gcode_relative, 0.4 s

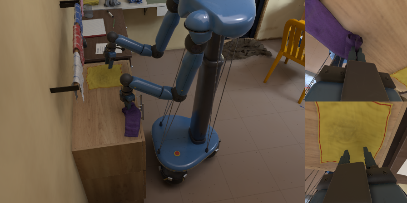R 524 -273 883, 21 3 -98, 34 -94 4, 45. L 436 115 834, 1 -1 -100, 52 -86 1, 8. Base. Camera 518 1367 2124, -13 -70 -71, -98 18 1

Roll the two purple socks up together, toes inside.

T2 G91 G1 X-3.7 Y12.2 Z17.3 A-10.4 B-5.5 C-4.2 S4.4
